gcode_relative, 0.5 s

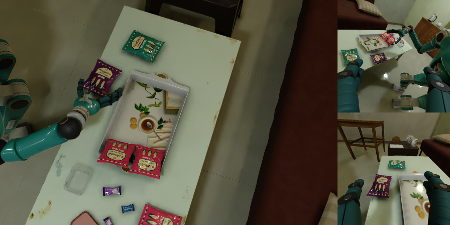R 431 -354 218, 67 61 -41, 70 -71 9, 126, tips 0 -75 146, 12 74 147, -12 74 147. L 459 93 391, -16 -86 -49, -93 -4 37, 126, tips 0 75 145, 12 -74 147, -12 -74 147. Camera 248 -1094 1704, 22 34 -91, 89 -44 6

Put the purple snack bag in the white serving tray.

T1 G91 G1 X32.9 Y80.9 Z-96.0 A-3.2 B6.8 C-6.3 S126.1
